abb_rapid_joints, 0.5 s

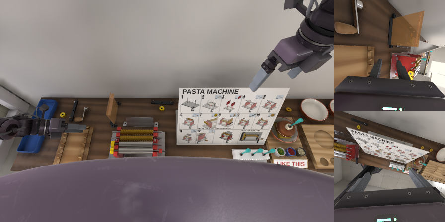R joints 156 58 -137 126 -83 32 126, 377 -276 438, 0 0 -100, 34 -94 0, 110. L joints 64 75 -125 75 -4 53 115, 373 384 87, 18 -77 -62, -1 -63 78, 40. Torso joints 927. Base. Head 0 63. Camera 118 1 768, 45 0 -89, 0 -100 0
T_ROB_R: MoveAbsJ [155.7,57.8,-136.6,125.8,-83.3,31.8,126.2], vmax, fine, tool0;
T_ROB_R: g_MoveTo 110.0;
T_ROB_L: MoveAbsJ [64.5,74.7,-124.8,75.4,-4.2,53.4,115.3], vmax, fine, tool0;
T_ROB_L: g_MoveTo 39.9;
Set_torso [927.2];
Set_base [0.0,0.0,0.0];
Set_head [-0.1,62.9];

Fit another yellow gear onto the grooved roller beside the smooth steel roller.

T_ROB_R: MoveAbsJ [155.8,57.8,-136.6,125.8,-83.4,31.9,126.2], vmax, fine, tool0;
T_ROB_L: MoveAbsJ [72.9,74.7,-122.4,74.2,-25.9,36.1,102.7], vmax, fine, tool0;
Set_base [0.1,0.0,0.0];
